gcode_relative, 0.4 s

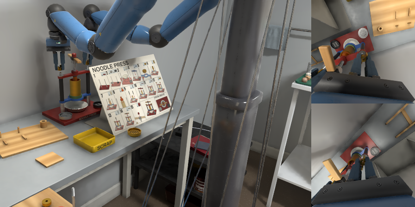R 629 9 241, 11 5 -99, -53 -84 -10, 16. L 631 159 240, 0 0 -100, 53 85 0, 16. Base. Camera -467 909 595, 56 -74 -37, -78 -62 6

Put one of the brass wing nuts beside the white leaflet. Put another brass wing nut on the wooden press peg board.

T1 G91 G1 X-74.0 Y-2.1 Z45.2 A4.2 B-7.5 C-0.9 S0.0
T2 G91 G1 X-31.9 Y37.7 Z-34.8 A0.0 B-0.1 C13.7 S0.0
